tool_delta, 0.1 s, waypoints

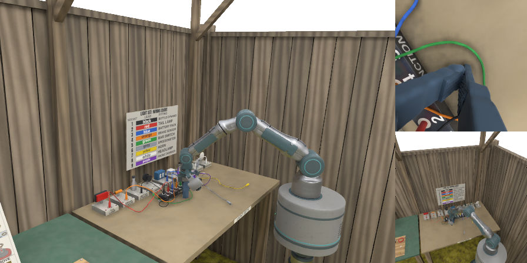R -32 766 1597, 2 99 11, 21 10 -97, 0. Base. Camera 1619, 1 23 97, 100 -5 0

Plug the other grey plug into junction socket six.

R504531497500500500500 B500500500
